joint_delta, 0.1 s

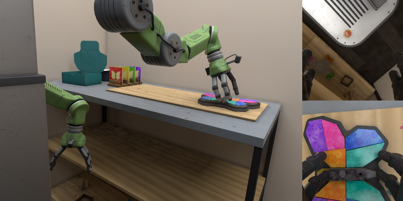R joints 4 4 45 60 20 -128 -144, 560 -340 912, 6 -42 -90, -100 2 -8, 83, tips 18 -50 147, 18 49 147, -18 48 146, -18 -49 146. L joints -19 -43 36 65 161 77 131, 175 152 585, -14 0 -99, -70 71 10, 126, tips 18 74 147, 18 -74 147, -18 -74 147, -18 74 147. Torso joints 736. Base. Camera -280 -544 1058, 80 55 -22, 57 -82 5

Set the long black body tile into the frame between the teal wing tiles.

R499501499499499501500502t500497500i500503500m500488501r500513501 L500501500499500501500500t500500500i500500500m500500500r500500500 B500500500
